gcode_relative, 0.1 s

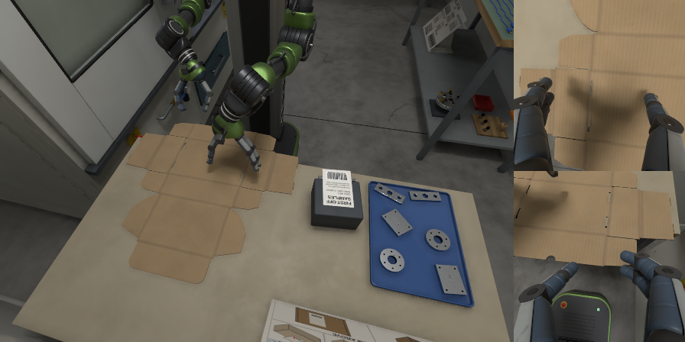R 391 -111 871, 62 8 -78, 19 -98 6, 60, tips 0 -39 146, 12 38 147, -12 38 147. L 590 93 865, 33 11 -94, 0 -99 -11, 126, tips 0 75 145, 12 -74 146, -12 -74 146. Base. Camera 1015 299 1472, -55 -17 -82, -24 97 -4

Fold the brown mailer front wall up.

T1 G91 G1 X-4.2 Y8.5 Z-10.4 A6.0 B-3.6 C-1.1 S60.3
T2 G91 G1 X3.9 Y-18.1 Z-2.3 A-0.8 B1.6 C0.1 S125.5
